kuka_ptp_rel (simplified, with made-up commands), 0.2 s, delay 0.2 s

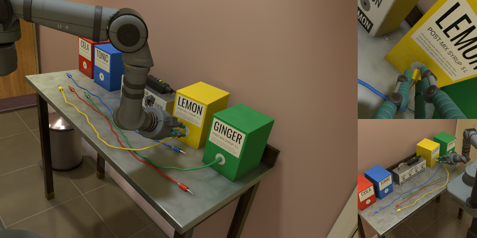R joints 79 -48 87 97 -16 -76 108, 607 -286 67, 87 11 -48, 47 6 88, 19. Torso joints 906. Camera -81 -893 605, 65 59 -47, 72 -68 15

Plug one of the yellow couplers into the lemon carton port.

PTP_REL {A1 -0.58, A2 -1.36, A3 -0.24, A4 1.60, A5 4.15, A6 -1.35, A7 0.27}
GRIP(9.0)
